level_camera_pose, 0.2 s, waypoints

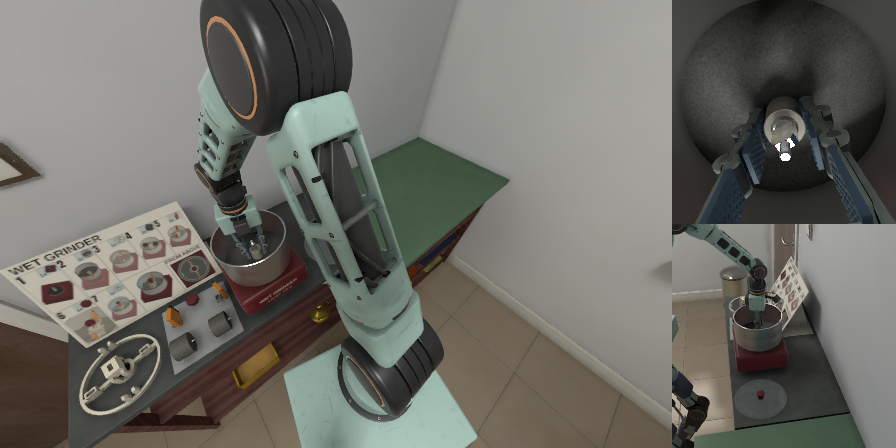R -244 559 395, 1 100 0, 91 -1 42, 33. Base. Camera 713, 0 75 67, 100 0 0
R439640349501600500591499542033 B500500500

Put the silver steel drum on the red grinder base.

R439640349501600500591499541000
